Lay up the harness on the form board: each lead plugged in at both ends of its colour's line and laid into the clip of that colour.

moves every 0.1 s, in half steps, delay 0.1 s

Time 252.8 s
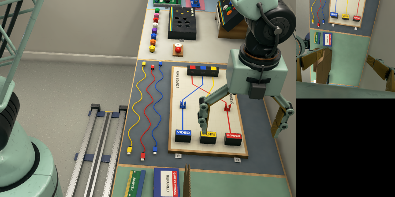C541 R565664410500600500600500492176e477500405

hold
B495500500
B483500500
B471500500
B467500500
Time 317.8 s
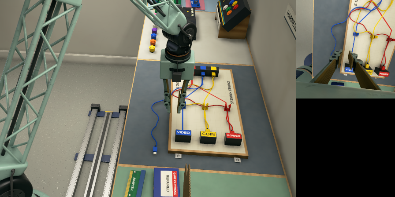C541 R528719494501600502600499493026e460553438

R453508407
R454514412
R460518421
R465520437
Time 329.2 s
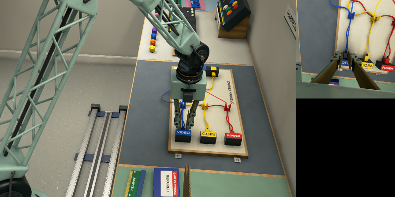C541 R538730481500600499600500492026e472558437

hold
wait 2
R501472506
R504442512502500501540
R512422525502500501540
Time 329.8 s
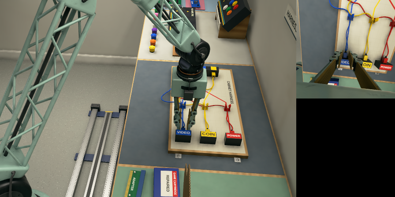C541 R538725482500600500600500492026e471557436

R523424540500500500540
R532436559500500500540
R542450573500500500540
R549460577500500500540
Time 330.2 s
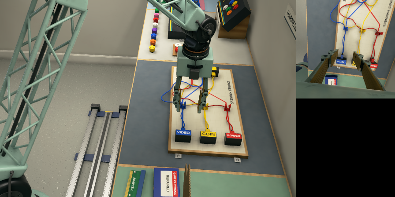C541 R544710492500600500600500492074e466555435

R547462576500500500540
R543466568503500499540
R537474559503500499540
R527478545501500498540
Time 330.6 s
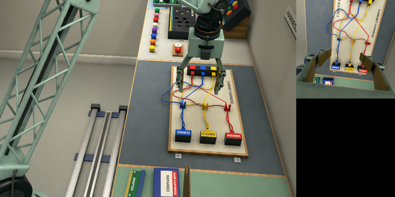C541 R554701507499600499600501492132e471561443

R521486536501500498537
R511492520
hold
R500500500
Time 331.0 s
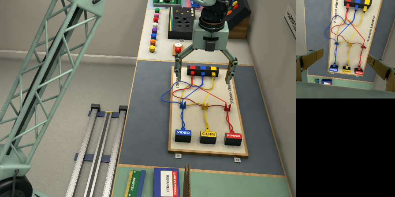C541 R557699514499600499600500492176e474564447

hold
hold
hold
hold
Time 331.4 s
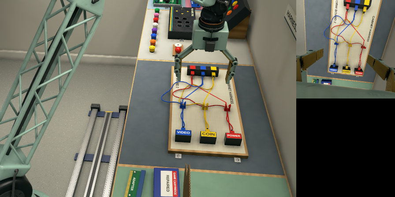C541 R557699513500600500600500492176e474564447

hold
hold
hold
hold
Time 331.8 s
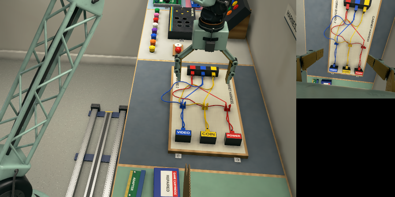C541 R557699513500600500600500492176e474564447

hold
hold
hold
hold
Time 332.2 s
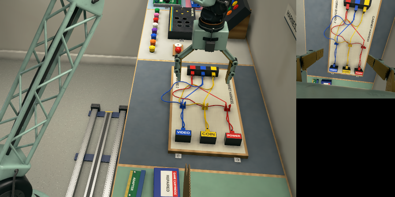C541 R557699513500600500600500492176e474564447

done
